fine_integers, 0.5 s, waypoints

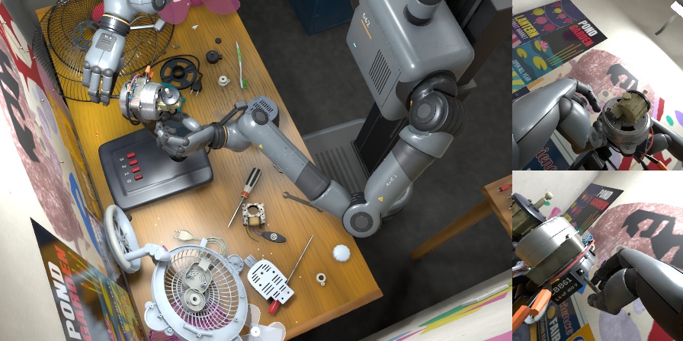R 768 -57 396, 37 37 -85, 44 74 51, 16, tips 16 30 124, 25 62 125, 6 63 125, -13 40 66. L 677 26 369, 72 -61 32, -51 -79 -35, 6, tips 17 -30 107, 25 -62 109, 6 -44 74, -13 -40 66. Base. Camera 675 587 1384, -16 -35 -93, -94 33 4
76783,-5680,39605,7961,26819,6898,1611,1640,2999,12356,2490,6244,12474,560,6276,12462,-1313,4032,6600,67674,2629,36926,14551,-8700,23253,642,1698,-2979,10727,2529,-6164,10869,560,-4379,7439,-1309,-4007,6643,0,0,0

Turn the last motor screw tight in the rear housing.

76680,-6095,39887,8149,26942,6897,1583,1648,3017,12358,2479,6261,12479,560,6262,12485,-1330,4045,6569,67638,2645,36977,14537,-8703,23264,643,1693,-3003,10723,2510,-6133,10829,560,-4380,7451,-1312,-4009,6669,-4,0,3
